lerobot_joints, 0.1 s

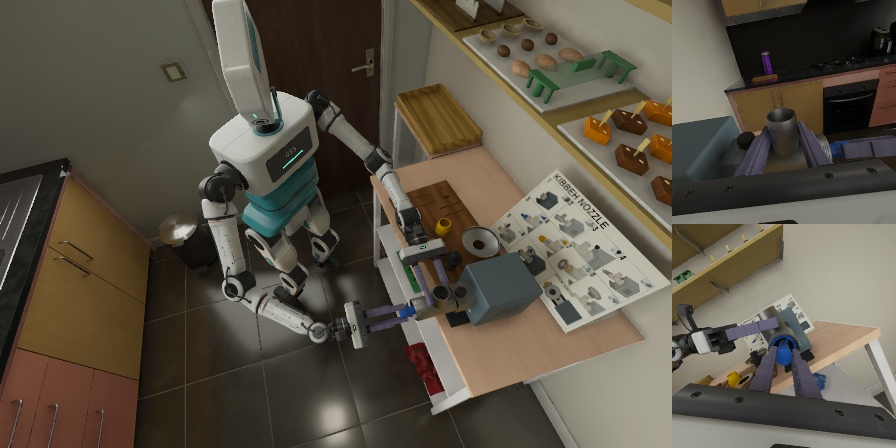R joints 35 32 -34 63 -37 39 -63, 679 -159 109, 65 76 2, 60 -50 -62, 27. L joints 57 6 -52 61 -140 24 4, 749 -78 166, 76 -60 -26, -62 -78 -1, 48. Torso joints 397. Base. Camera 795 -484 1075, -41 40 -82, 79 61 -10
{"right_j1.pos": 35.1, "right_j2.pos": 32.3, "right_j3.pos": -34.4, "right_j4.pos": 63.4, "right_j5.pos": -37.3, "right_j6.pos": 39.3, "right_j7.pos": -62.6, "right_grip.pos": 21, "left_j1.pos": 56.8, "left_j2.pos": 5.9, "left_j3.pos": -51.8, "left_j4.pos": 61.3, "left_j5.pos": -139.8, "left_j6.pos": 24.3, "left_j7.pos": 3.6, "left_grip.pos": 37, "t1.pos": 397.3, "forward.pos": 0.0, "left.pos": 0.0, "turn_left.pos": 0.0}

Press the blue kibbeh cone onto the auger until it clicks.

{"right_j1.pos": 36.5, "right_j2.pos": 30.4, "right_j3.pos": -34.7, "right_j4.pos": 61.1, "right_j5.pos": -37.5, "right_j6.pos": 39.7, "right_j7.pos": -63.2, "right_grip.pos": 0, "left_j1.pos": 56.9, "left_j2.pos": 5.7, "left_j3.pos": -52.0, "left_j4.pos": 61.1, "left_j5.pos": -138.8, "left_j6.pos": 24.0, "left_j7.pos": 3.6, "left_grip.pos": 30, "t1.pos": 397.3, "forward.pos": 0.0, "left.pos": 0.0, "turn_left.pos": 0.0}
